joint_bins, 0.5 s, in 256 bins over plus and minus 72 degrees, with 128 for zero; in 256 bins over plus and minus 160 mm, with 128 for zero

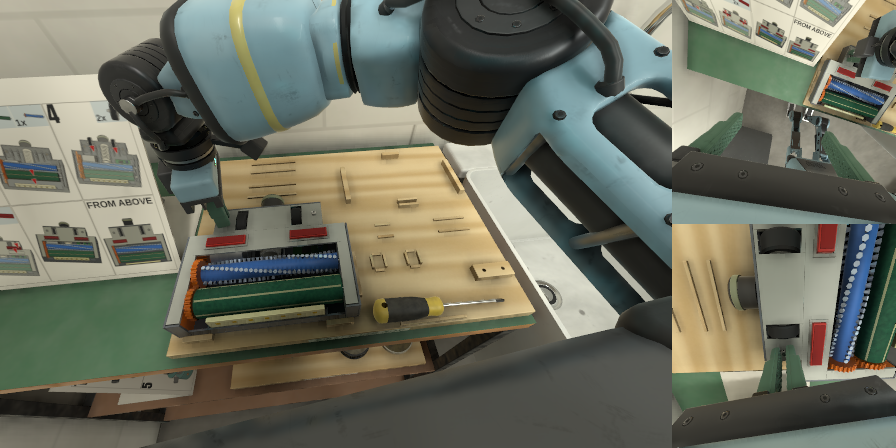R joints 137 -10 -110 65 -62 77 153, 509 112 78, -1 2 -100, -99 -11 1, 8. L joints 161 58 -89 115 128 -113 65, 357 278 311, 0 0 -100, 0 -100 0, 110. Torso joints 377. Base. Head -12 52. Camera 198 -16 412, 60 -13 -79, -21 -98 0

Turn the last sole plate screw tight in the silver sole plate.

123 130 136 128 119 133 60 53 128 128 128 128 128 128 128 255 128 128 128 128 128 128
